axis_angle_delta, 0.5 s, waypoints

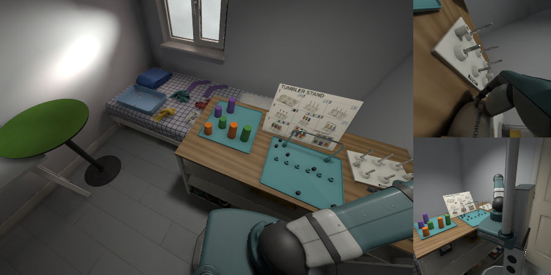R 384 -628 49, -17 -46 -87, 83 -54 13, 0, tips 20 44 121, 19 55 126, 7 44 65. Base. Camera 14 189 769, 59 12 -79, 20 -98 0

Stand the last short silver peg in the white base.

position: -0.6 -0.6 -0.1; rotation: -0.33 0.18 0.93 0.4; thumb: -0.1 2.4 -1.3; index: 0.5 -2.9 -1.7; middle: 0.0 0.1 -0.2
base: 0.0 0.0 0.0
